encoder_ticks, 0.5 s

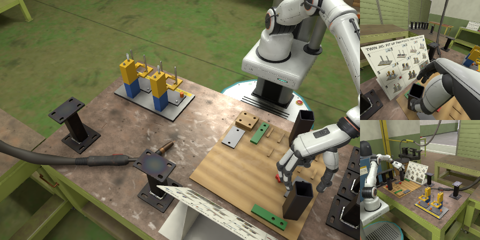R joints -40 44 64 -69 80 107, 750 367 199, 38 18 -91, 42 -91 0, 67, tips 21 23 177, 34 111 178, 9 110 178, -14 57 94, -31 55 85. Torso joints 341. Base. Camera 1274 324 981, -52 -40 -76, -57 82 -5
1594,2544,2776,1264,2960,3270,67,21,23,177,34,111,178,9,110,178,-14,57,94,-31,55,85,341,0,0,2048

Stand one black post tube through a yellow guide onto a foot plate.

1593,2569,2785,1260,2942,3312,64,21,24,176,34,108,178,9,109,177,-14,57,93,-30,55,85,341,0,0,2048
